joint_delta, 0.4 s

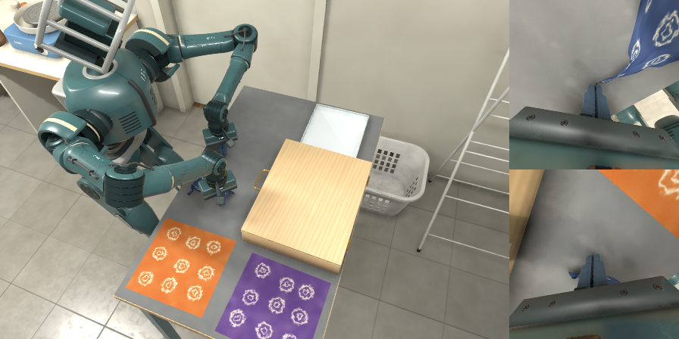R joints 109 21 -127 106 -80 57 -61, 413 -85 21, 0 0 -100, -68 -73 0, 2. L joints 90 37 -107 126 -99 77 -140, 326 110 20, -1 1 -100, -77 -64 0, 2. Torso joints 351. Base. Camera 827 -661 1091, -27 55 -79, 92 38 -5

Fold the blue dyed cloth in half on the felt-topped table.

R508507494513500496600501 L504505500489506499448499 B500500500
